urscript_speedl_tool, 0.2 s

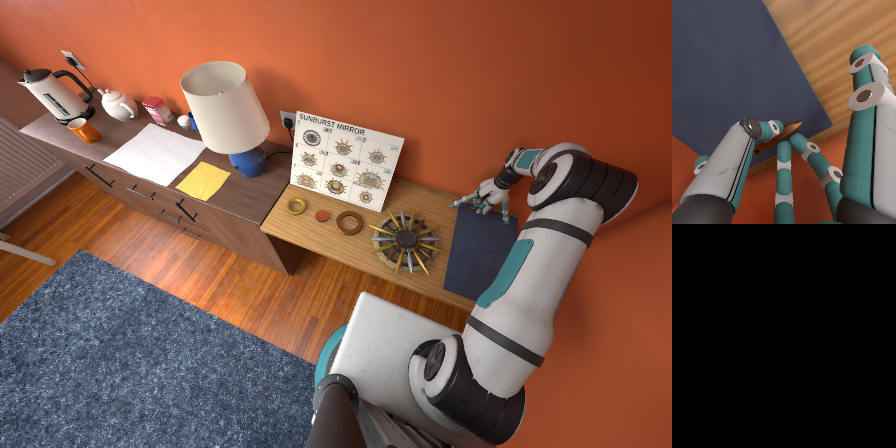R 567 777 523, 0 100 0, 35 0 94, 14, tips 0 -15 147, 102 -33 137, 9 13 147, -9 12 146, -102 -33 139. Base. Camera 830, 0 87 50, 100 0 0

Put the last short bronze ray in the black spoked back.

speedl(in_tool([0.067, -0.044, -0.035, 0.01, 0.04, 0.13]), a=5)
rq_move(255)
set_thumb([0.000, 0.000, 0.000])
set_index([0.000, 0.000, 0.000])
set_middle([0.000, 0.000, 0.000])
set_ring([0.000, 0.000, 0.000])
set_little([0.000, 0.000, 0.000])
set_base([0.000, 0.000, 0.00])
